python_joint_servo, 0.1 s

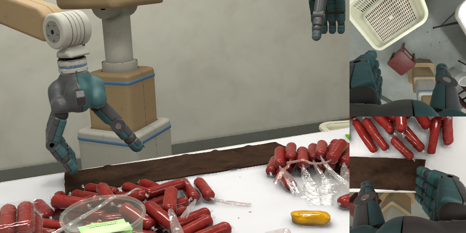R joints -7 56 80 -120 76 -54, 330 -618 821, 3 3 -100, -73 -68 -4, 118, tips 0 -111 172, 43 33 184, 14 33 184, -14 33 184, -43 33 184. L joints 51 14 60 16 -109 98, 652 241 995, 0 0 -100, 0 -100 0, 156, tips 0 97 180, 43 -93 183, 14 -93 183, -14 -93 183, -43 -93 183. Torso joints 634. Camera 965 -1366 1157, -47 84 -27, 88 47 -5
right.servo_j([-0.128, 0.980, 1.392, -2.103, 1.321, -0.950])
right.gripper.move(0.118)
right.move_thumb(0.000, -0.111, 0.172)
right.move_index(0.043, 0.033, 0.184)
right.move_middle(0.014, 0.033, 0.184)
right.move_ring(-0.014, 0.033, 0.184)
right.move_little(-0.043, 0.033, 0.184)
left.servo_j([0.885, 0.242, 1.041, 0.278, -1.895, 1.710])
left.gripper.move(0.156)
left.move_thumb(0.000, 0.097, 0.180)
left.move_index(0.043, -0.093, 0.183)
left.move_middle(0.014, -0.093, 0.183)
left.move_ring(-0.014, -0.093, 0.183)
left.move_little(-0.043, -0.093, 0.183)
torso.move(0.634)

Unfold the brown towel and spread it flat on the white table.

right.servo_j([-0.178, 1.076, 1.505, -2.018, 1.340, -0.872])
right.move_thumb(0.000, -0.111, 0.173)
right.move_little(-0.043, 0.034, 0.184)
left.servo_j([0.884, 0.242, 1.041, 0.278, -1.894, 1.710])
